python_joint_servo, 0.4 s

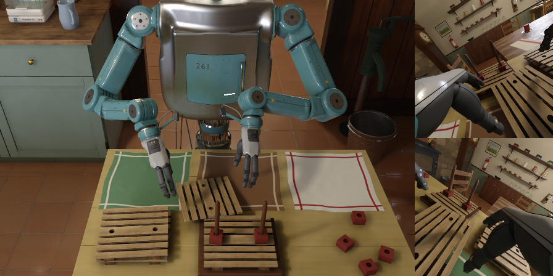R joints 32 32 -33 117 26 -71 43, 514 -134 911, 12 27 -96, 98 12 15, 94, tips 15 -8 124, 22 101 126, 4 102 125. L joints 47 29 -64 123 6 -92 86, 476 75 911, 20 -21 -96, -96 -23 -15, 94, tips 15 8 124, 21 -101 125, 4 -101 125. Torso joints 308. Base. Camera 1398 -28 1779, -78 0 -62, 0 100 0
right.servo_j([0.560, 0.567, -0.583, 2.045, 0.460, -1.235, 0.745])
right.gripper.move(0.094)
right.move_thumb(0.015, -0.008, 0.124)
right.move_index(0.022, 0.101, 0.126)
right.move_middle(0.004, 0.102, 0.125)
left.servo_j([0.824, 0.504, -1.113, 2.152, 0.105, -1.609, 1.496])
left.gripper.move(0.094)
left.move_thumb(0.015, 0.008, 0.124)
left.move_index(0.021, -0.101, 0.125)
left.move_middle(0.004, -0.101, 0.125)
torso.move(0.308)
base.move(0.000, 0.000, 0.000)

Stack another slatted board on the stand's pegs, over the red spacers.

right.servo_j([0.465, 0.552, -0.612, 1.982, 0.372, -1.073, 0.723])
right.move_thumb(0.016, -0.008, 0.125)
right.move_index(0.022, 0.100, 0.126)
left.servo_j([0.725, 0.525, -1.173, 2.101, -0.052, -1.507, 1.554])
left.gripper.move(0.095)
left.move_thumb(0.015, 0.009, 0.124)
